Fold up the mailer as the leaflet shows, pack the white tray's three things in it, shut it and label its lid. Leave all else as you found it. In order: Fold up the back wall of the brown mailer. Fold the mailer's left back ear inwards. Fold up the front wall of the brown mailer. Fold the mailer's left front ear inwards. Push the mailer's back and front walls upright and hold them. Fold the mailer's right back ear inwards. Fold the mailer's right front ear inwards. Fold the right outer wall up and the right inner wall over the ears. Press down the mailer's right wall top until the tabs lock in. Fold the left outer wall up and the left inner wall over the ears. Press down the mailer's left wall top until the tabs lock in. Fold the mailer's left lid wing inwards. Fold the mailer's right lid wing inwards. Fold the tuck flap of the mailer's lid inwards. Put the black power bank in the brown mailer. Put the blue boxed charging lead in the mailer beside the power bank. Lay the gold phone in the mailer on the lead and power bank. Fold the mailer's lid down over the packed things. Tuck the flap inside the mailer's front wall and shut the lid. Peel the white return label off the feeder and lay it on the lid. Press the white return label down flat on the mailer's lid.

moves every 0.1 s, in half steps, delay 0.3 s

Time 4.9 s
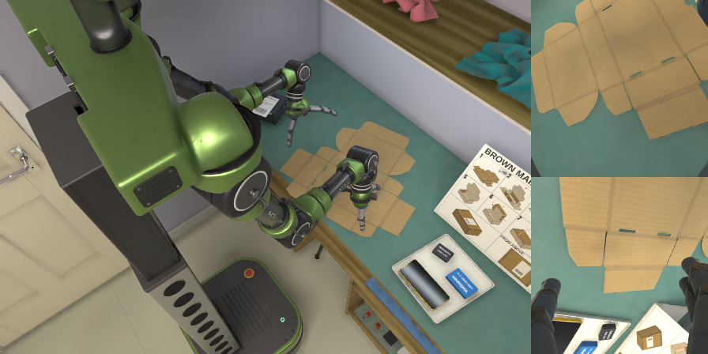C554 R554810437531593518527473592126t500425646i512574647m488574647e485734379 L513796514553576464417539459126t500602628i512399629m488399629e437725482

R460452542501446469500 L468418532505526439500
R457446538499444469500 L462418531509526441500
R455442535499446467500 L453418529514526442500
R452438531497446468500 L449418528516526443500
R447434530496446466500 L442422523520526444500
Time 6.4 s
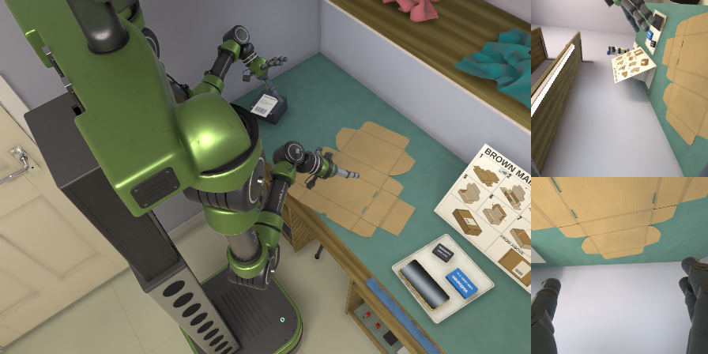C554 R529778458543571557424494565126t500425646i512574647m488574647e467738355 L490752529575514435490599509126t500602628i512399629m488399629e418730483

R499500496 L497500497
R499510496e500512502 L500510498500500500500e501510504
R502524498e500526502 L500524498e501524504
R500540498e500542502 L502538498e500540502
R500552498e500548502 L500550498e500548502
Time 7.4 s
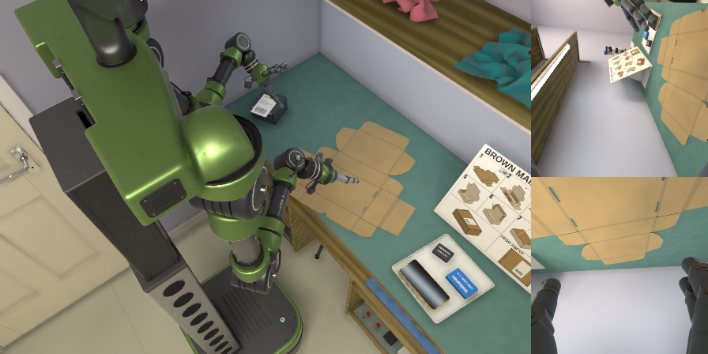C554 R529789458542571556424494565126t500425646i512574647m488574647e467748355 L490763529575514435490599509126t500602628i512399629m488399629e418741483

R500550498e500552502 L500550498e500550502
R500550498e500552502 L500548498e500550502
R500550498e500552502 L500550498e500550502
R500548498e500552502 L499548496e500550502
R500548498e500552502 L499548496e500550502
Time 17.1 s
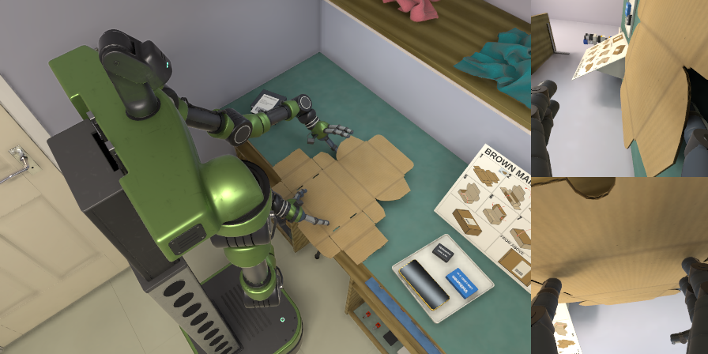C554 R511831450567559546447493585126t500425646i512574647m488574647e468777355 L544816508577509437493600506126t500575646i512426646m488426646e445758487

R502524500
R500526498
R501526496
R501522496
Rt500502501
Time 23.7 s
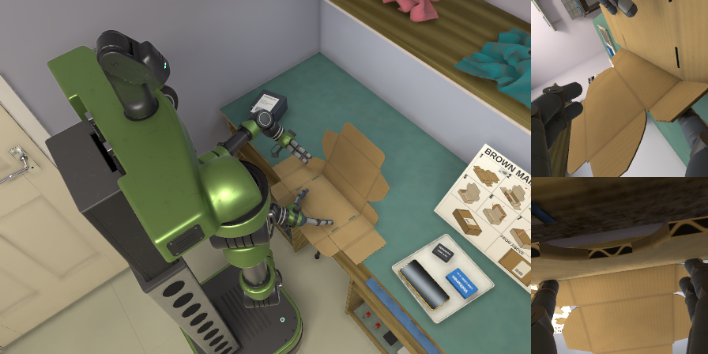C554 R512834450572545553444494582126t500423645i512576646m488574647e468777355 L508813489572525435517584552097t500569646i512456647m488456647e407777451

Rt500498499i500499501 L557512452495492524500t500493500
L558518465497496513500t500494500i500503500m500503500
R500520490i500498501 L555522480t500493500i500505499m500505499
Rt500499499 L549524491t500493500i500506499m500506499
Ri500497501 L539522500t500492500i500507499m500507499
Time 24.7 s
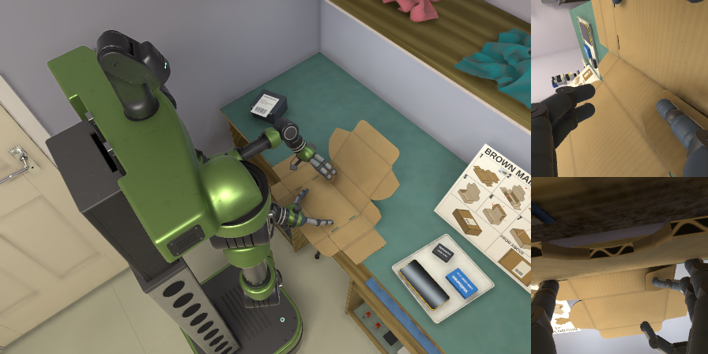C554 R512834450572545552444494582126t500423645i512577646m488574647e468777355 L526818475569540440491587549062t500547646i512468645m488468645e415776455

R500512492493500514500i500494502 L419496559500508471500
R503496493482500529500t500501501i500493503 L421500540490504476500t500502500i500492501m500492501
R511484495470498541500 L419500504477500489500
R525478501462496551500t500501501i500492503 L415498468464496504500
R541478507459496554500 L411498442456494514500
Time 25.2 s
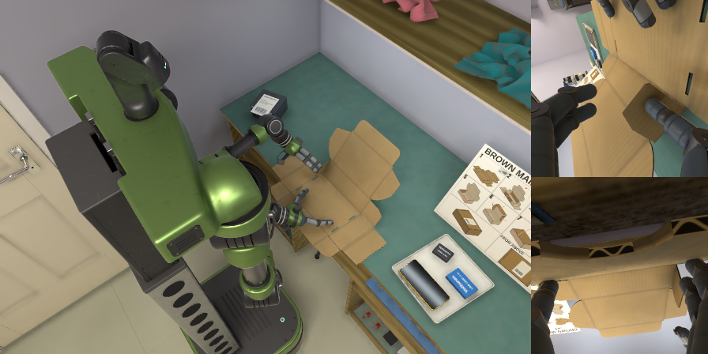C554 R512834450571549552444494583126t500423644i512577645m488574647e468777355 L510817485571532437504587549056t500538645i512464646m488464646e407777451

R552484513457496557500i500500501 L409500430453494519500
R559490516455496557500i500504499 L409502430451494519500
R562494519453494558500 L409504430451494519500
R557498516458494552500 L415510433453494517500
R546504512466496542500 L426520435456496514500
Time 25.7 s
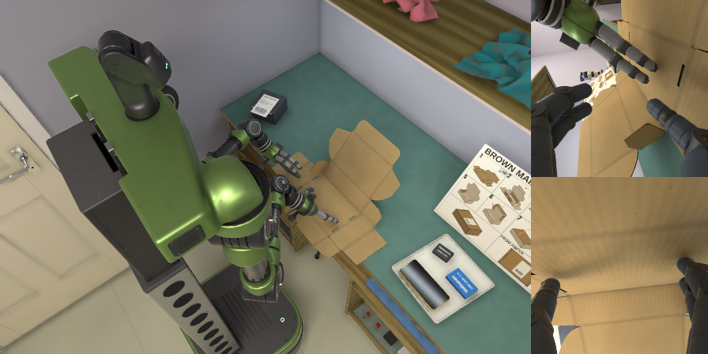C554 R519831451543584533444497583126t500425645i512571648m488574647e469776365 L491816477573517433498597523059t500539645i512462647m488462647e399776441

R530512506476498528500 L439532436459496511500
R515520503 L451546437463498508500
R504526499495500505500 L466542448472498504500
R500528498 L481528469484498502500
R498528498
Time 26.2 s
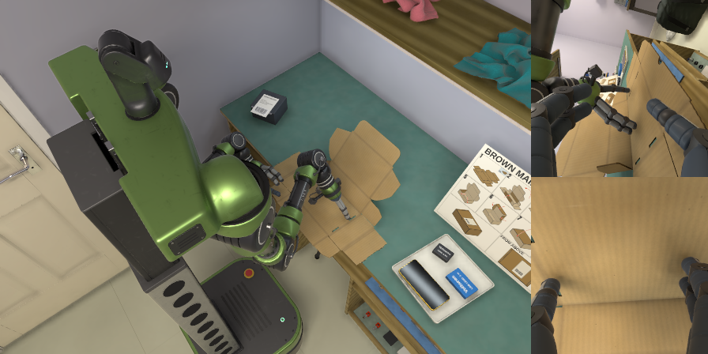C554 R529833454512599509442500581126t500425645i512574647m488574647e479772384 L475820463575502434487598488059t500539645i512462647m488462647e394774430

R498528498
L502502502
Rt500502501
hold
Rt500503501
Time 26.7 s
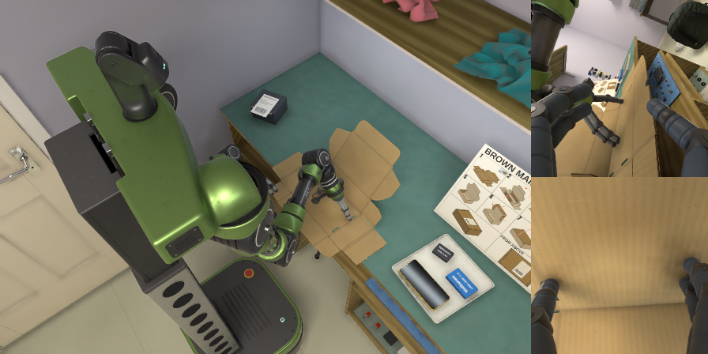C554 R529834454510599510442498581126t500423645i512575646m488574647e479772385 L472825457575496434486597478059t500539645i512462647m488462647e394774430

Ri500498501
hold
Rt500504502i500497502 L503502503
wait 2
L503500503
Rt500505503
Ri500496502
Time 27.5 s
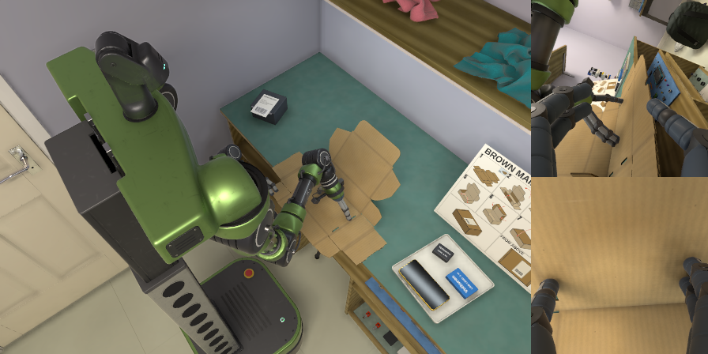C554 R529834454510599509442498581126t500424645i512575646m488574647e479772385 L472825458575497434486597479059t500539645i512462647m488462647e394774430

L502504502
L506522499497500497500
Rt500506502 L509544496494498493500
L516554498492496492500
Ri500495502 L521548503494496493500
Rt500506502 L532528515497496495500
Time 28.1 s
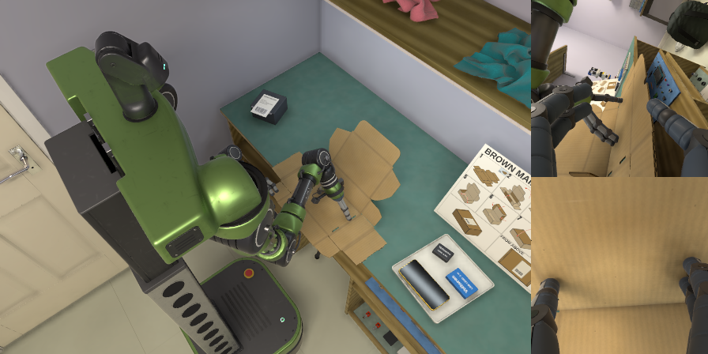C554 R529834454510599509442498581126t500424646i512575647m488574647e479772385 L472828458575494435488597477059t500539645i512462647m488462647e395775432

L538506522502496498500
L533478519504496501500
Ri500494502 L523454513506498507500
Rt500507502 L520440508509498512500
L522434507510496518500
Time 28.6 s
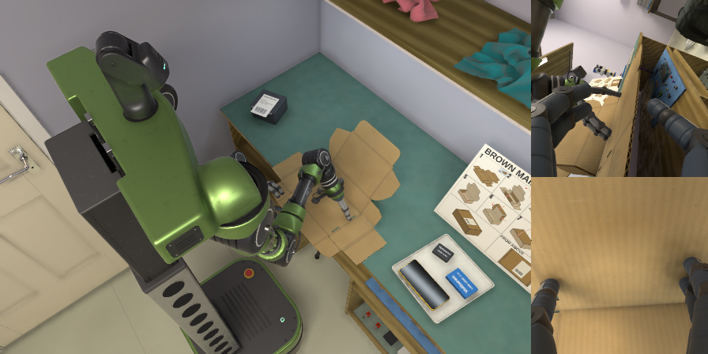C554 R529834454510599509442498581126t500424645i512575646m488574647e479772385 L479833460577490437492597475059t500539645i512462647m488462647e398776438

Rt500507503 L531434511513494524500
Ri500493502 L543438517516492527500t500495500
L554448523517486531500t500493500
Rt500508503i500493503 L561458527517478537500t500492500
Ri500492503 L568472530516468546500t500491500
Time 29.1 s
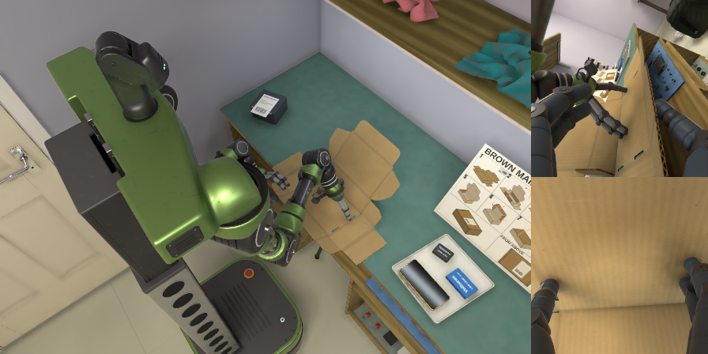C554 R529834454510599509442498581126t500424645i512575646m488574647e479772385 L484820462579507439478596483065t500545645i512462647m488462647e393775434

L571486533516460552500t500492500
Rt500508504i500492504 L569500534514456552500t500492500
Rt500509504i500491504 L563510533511454551500t500492500
L556520532509454547500
L550526530505456542500
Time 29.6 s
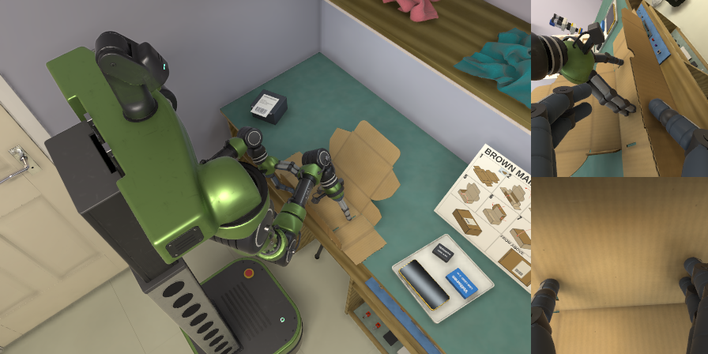C554 R529834454510599509442499581126t500424645i512576646m488574647e479772385 L497815468582542460449585485061t500540646i512462647m488462647e393776440

Ri500490504 L534524523502468528500
L517514513501486512500
L488498501501510487500t500498500
Rt500509504 L459486493502532463500t500499500
Ri500489504 L434484490501546449500t500500499
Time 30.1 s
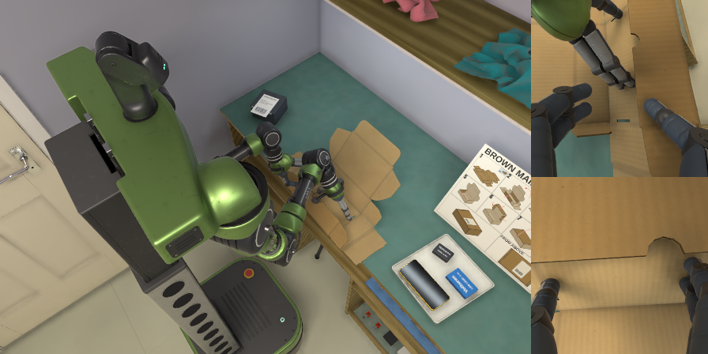C554 R529834454511599509442499581126t500424645i512575646m488574647e479772385 L504819473574564482433569472056t500536645i512462647m488462647e400777446

L420488491501554442500t500502500
R497528497t500510503i500489504 L414502499503556442500t500503500
L412514509506556443500t500503500
Ri500488504 L415526525507550449500t500503500
L422530536509544457500
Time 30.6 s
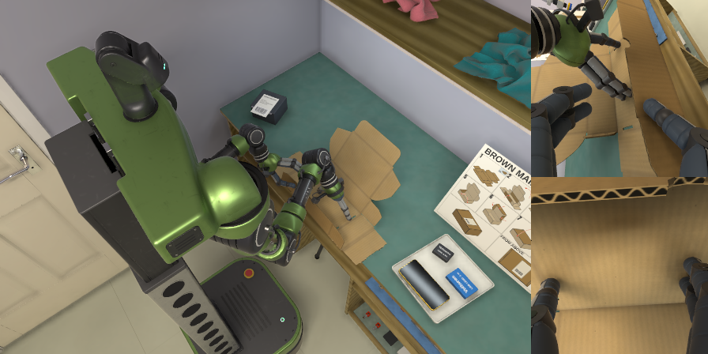C554 R529834454511599509442499581126t500424646i512575646m488574647e479772385 L491816471582538457455589490057t500536645i512462647m488462647e392775437

L445524531508530472500
Ri500487505 L471514517
Rt500510504
Ri500486505 L500502500500502500500
hold
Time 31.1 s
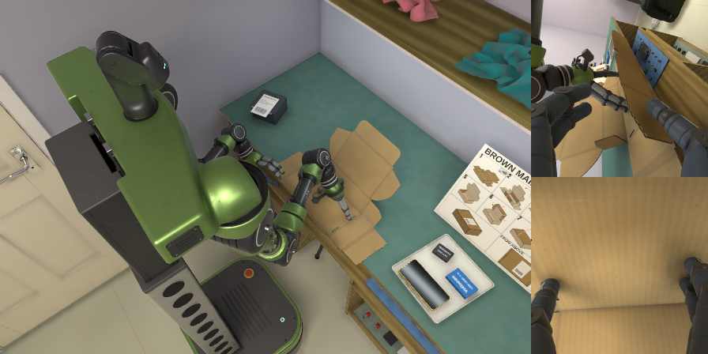C554 R529834454510599509442499581126t500424645i512575646m488574647e479772385 L477820476575517436481598504059t500539645i512462647m488462647e398776437

hold
Rt500511504 L516492509509506494500
Ri500485505 L531484518518512488500
L546482521526518480500
L553486515531520475500
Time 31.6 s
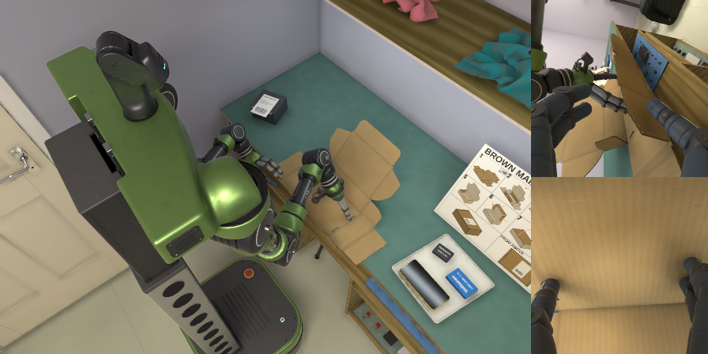C554 R529834454510599509442498581126t500424645i512575646m488574647e479772385 L477820476574517435482598506059t500539645i512462647m488462647e398776437

L558490501535520472500
Ri500484505 L559490489533520474500
L557494471530518477500
Rt500512505 L552498460526518480500
L543504445523516483500t500500501
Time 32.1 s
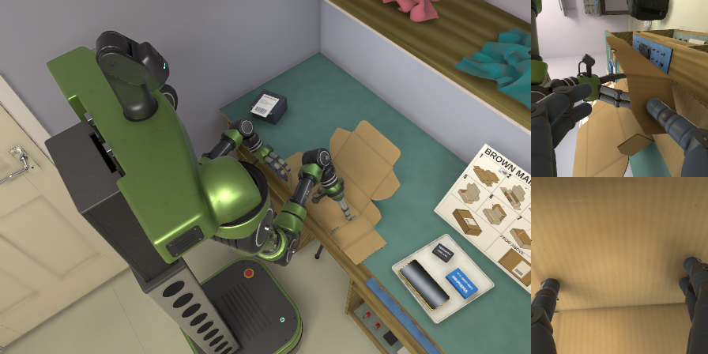C554 R529834454510599509442498581126t500424645i512575646m488574647e479772385 L487817478567520429502596529060t500539645i512462647m488462647e400776443

Ri500484505 L531508438517512486500
Ri500483505 L517512437510508490500
L505516439505504495500
L496516448
L490516455
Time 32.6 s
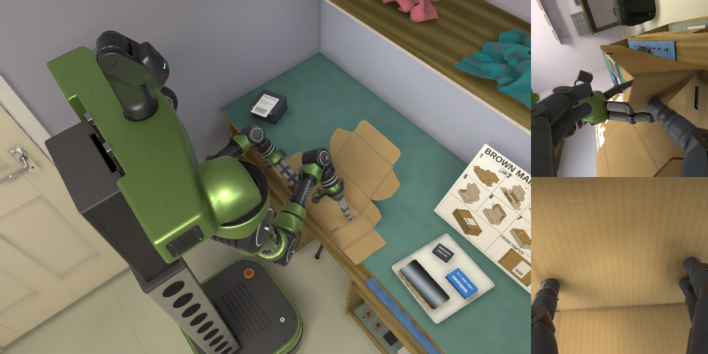C554 R529834454510599509442499581126t500424645i512575646m488574647e479772385 L496818466562524425518588543060t500539646i512462647m488462647e397776441

L491510471
Ri500482506 L496504493t500500499
Rt500513504 L503492532498498500500
L505484567495496503500
L490482592488490509500
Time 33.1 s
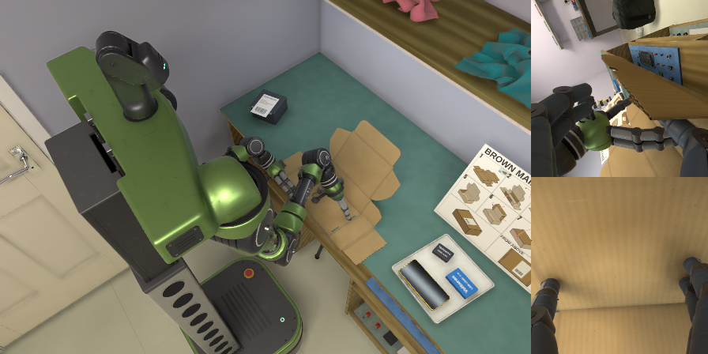C554 R529834454510599509442499581126t500424646i512575646m488574647e479772385 L494820458561524425519588544060t500539646i512462647m488462647e392775438

Ri500481506 L471486601481484515500
L458496604481482515500
L462504605488484511500
Ri500480506 L497514595506496499500
L540516585524506488500
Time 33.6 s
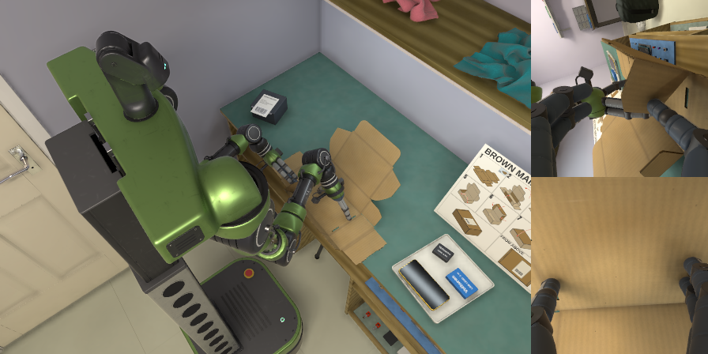C554 R529834454510599509442499581126t500425645i512575646m488574647e479772385 L491817476566522428510592537060t500539645i512462647m488462647e400776443

Rt500513505 L576518573539516483500
Ri500479506 L595518567545520480500
L603518565549522479500
L599518560547520479500
Rt500514505 L571512542534514486500
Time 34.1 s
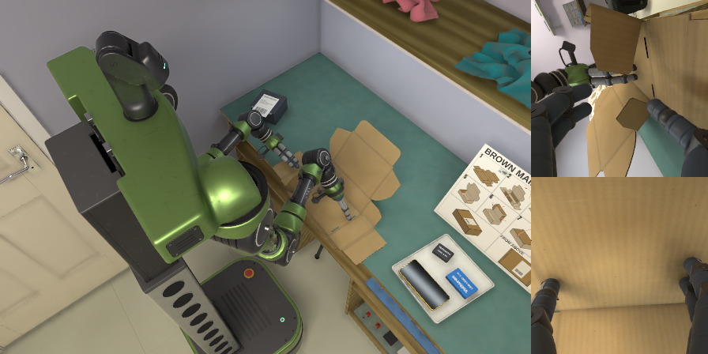C554 R529834454510599509442498581126t500424645i512575646m488574647e479772385 L498820495565528429519584551060t500539645i512462647m488462647e410776456

Ri500479506
hold
hold
hold
Ri500478506
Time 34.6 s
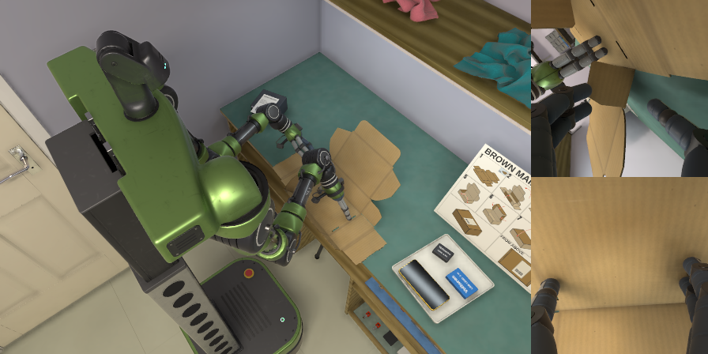C554 R529834454510599509442498581126t500424645i512575646m488574647e479772385 L511823503561538430532569565060t500539645i512462647m488462647e418774465

Rt500515505
hold
L500502500
hold
Ri500477506
hold
Rt500515505
R497526497 L501498496t500504500i500496500m500496500
R497518497 L494482481t500512500i500487500m500487500
R497508497i500476506 L484466465t500520501i500480500m500480500
R497496495t500515505 L484462465t500524501i500475500m500475500
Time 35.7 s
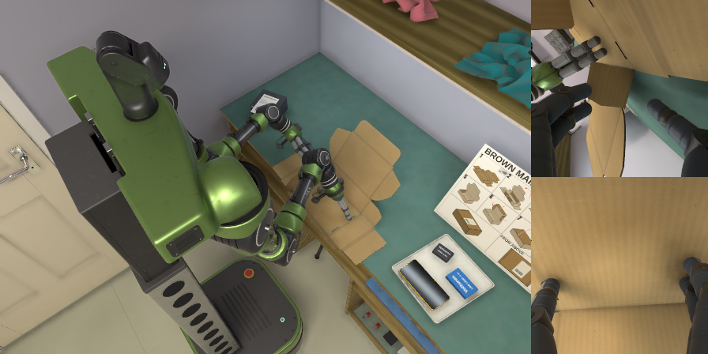C554 R529834454510599509442499581126t500424645i512575646m488574647e479772385 L511823503561538430532569565061t500540645i512462647m488462647e418774465

R496484493 L488472472t500524500i500478500m500478500
R489456488t500508503i500483505 L493484485500500498500t500516499i500485499m500485499
R480428484502500498500t500501501i500491503 L496494493t500508499i500491499m500491499
R465412473511500493500t500490497i500512498
R450416460522500489500t500488496i500518495
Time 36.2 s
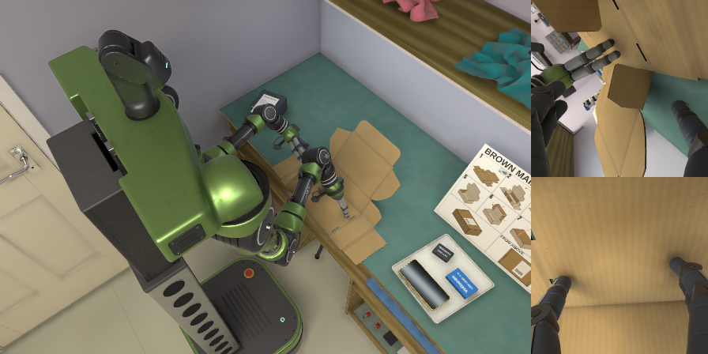C554 R529831454510599508442499581109t500438650i512555652m488574647e479773384 L509817497561538431531569565126t500572646i512430647m488430647e413776459

R436430445537500483500t500490496i500517495
R425444433547500479500i500510496
R416460427545500482500t500497499
R410474426536500486500
R407488431523500495500
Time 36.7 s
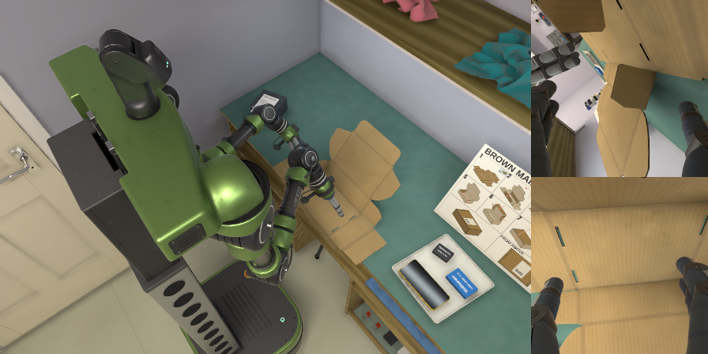C554 R518814445519594527441489580126t500426646i512572648m488574647e470777364 L509817497561537430532569565126t500575645i512426646m488426646e413776458

R410504438512500499500
R433532456502500500500
R461558472495500497500
R482578485491500496500
R494580493490500494500
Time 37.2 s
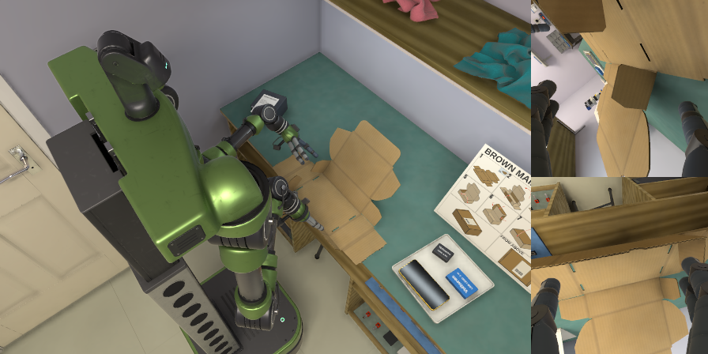C554 R499812432525587542441479578126t500424646i512574647m488574647e465774338 L509817497561537430532569565126t500575645i512426646m488426646e413776459

R498558498493500495500
hold
hold
hold
hold
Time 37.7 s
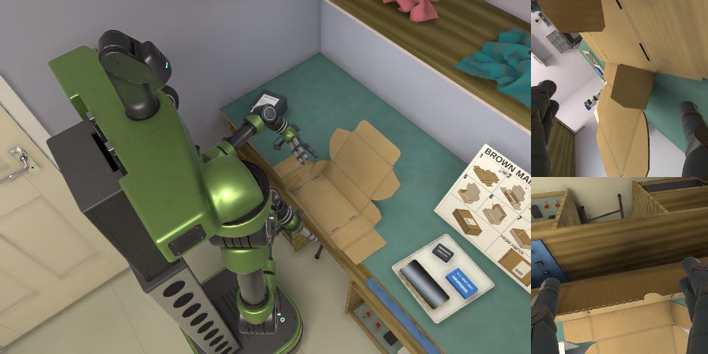C554 R498826430528589537440486579126t500425646i512574647m488574647e467774337 L509817497561537430532569565126t500575645i512426646m488426646e413776459

hold
hold
R497500497 L498498498
hold
hold
L498498498
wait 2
L516506488501506485500
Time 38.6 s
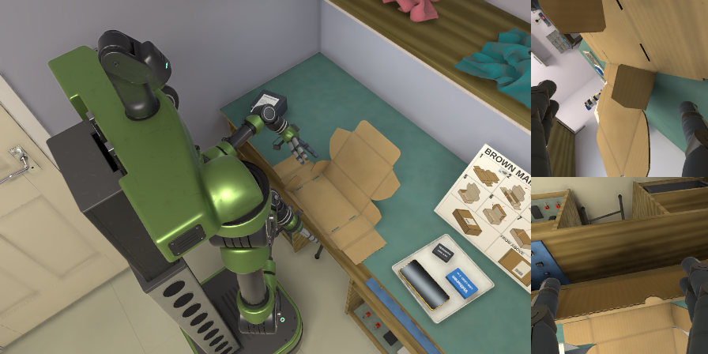C554 R497826430528589537440486579126t500425646i512574647m488574647e467774337 L508817497561537430532569565126t500575645i512426646m488426646e413776459

L534514476502512471500
L545516463503514467500
L546514457502512473500
L544508449502508483500
R500498500 L539504444
R505498503 L529500446501504496500
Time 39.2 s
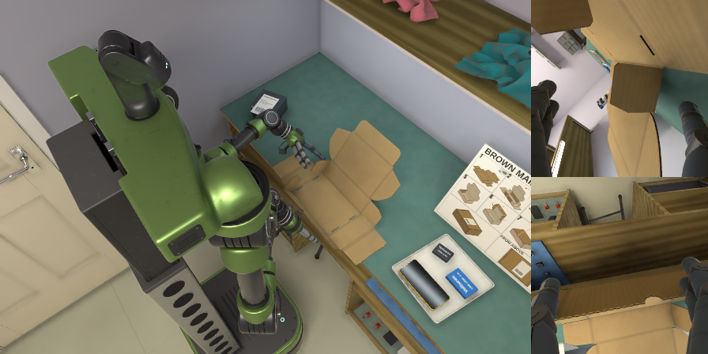C554 R497826430528589537440486579126t500425646i512574647m488574647e467774337 L515819492561528426547562563126t500575645i512426646m488426646e415775460

R512500506500498500500 L517498457502508500500
R516502509 L500498473504514499500
R518502508498498498500 L485498489506520501500
R519502510 L476498495506524501500
R519502510500498498500 L475498497506526501500
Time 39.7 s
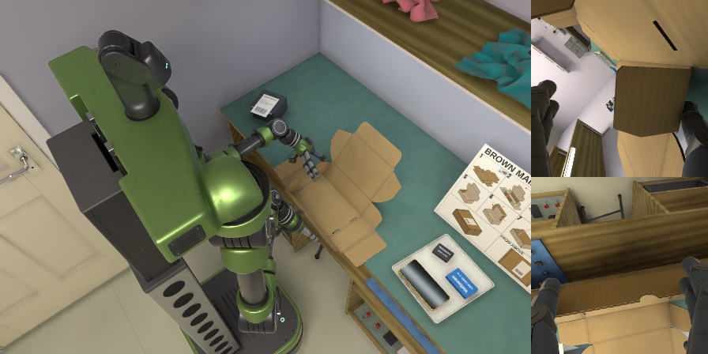C554 R499826431527589537439486578126t500425646i512574647m488574647e466775338 L521820482558527423553559561126t500575645i512426646m488426646e416776458

R519500510 L475498497506526501500
R519500510500498500500 L475498499506526501500
R519502510 L475498499508526500500
R519502510 L475498499508526500500
R517502511500498498500 L475496499506526501500
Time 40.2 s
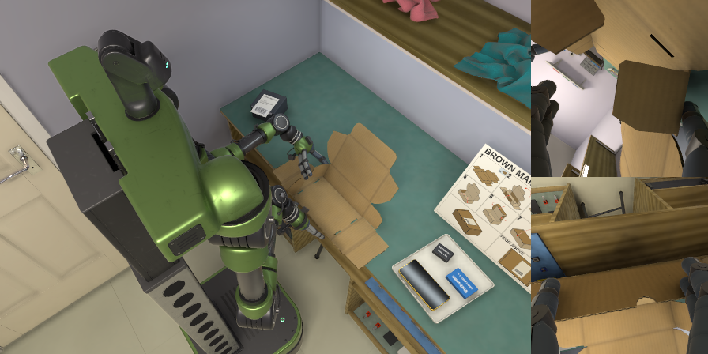C554 R503827434527589537438487577126t500425646i512574647m488574647e465775341 L516820481543531415564556553126t500576645i512426646m488426646e418775461

R517500511 L477496499506524501500
R512500508 L483498498504518501500
hold
Lt500498501
hold
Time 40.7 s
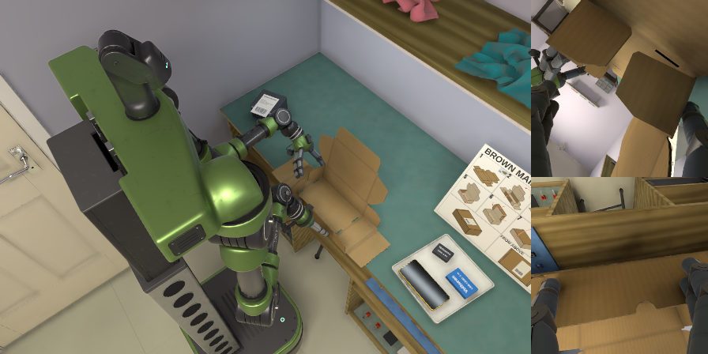C554 R507827436527589537437487577126t500424646i512574647m488574646e465776344 L511819481527536411572554543126t500576645i512426646m488426646e421774465

Lt500497501
hold
L501504494
R500500498 L504508489t500497501
L505512485t500497502
